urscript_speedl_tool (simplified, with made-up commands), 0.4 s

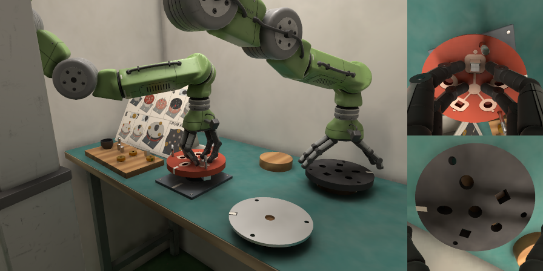R 383 350 768, 0 100 0, -100 0 7, 126, tips 19 -101 127, 18 102 129, -18 102 129, -18 -101 130. L -15 324 798, 0 100 0, -88 0 -48, 27, tips 18 21 146, 18 -22 146, -18 -17 145, -18 17 145. Base. Camera 406, -1 30 95, 100 2 0

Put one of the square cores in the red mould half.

right: speedl(in_tool([0.000, 0.000, 0.000, 0.00, 0.00, 0.00]), a=5)
right: rq_move(0)
right: set_thumb([0.000, 0.000, 0.000])
right: set_index([0.000, 0.000, 0.000])
right: set_middle([0.000, 0.000, 0.000])
right: set_ring([0.000, 0.000, 0.000])
left: speedl(in_tool([-0.037, 0.011, -0.066, 0.00, 0.00, 0.00]), a=5)
left: rq_move(192)
left: set_thumb([0.000, -0.006, -0.002])
left: set_index([0.000, 0.011, -0.002])
left: set_middle([0.000, 0.009, -0.001])
left: set_ring([0.000, -0.008, -0.002])
set_base([0.000, 0.000, 0.000])
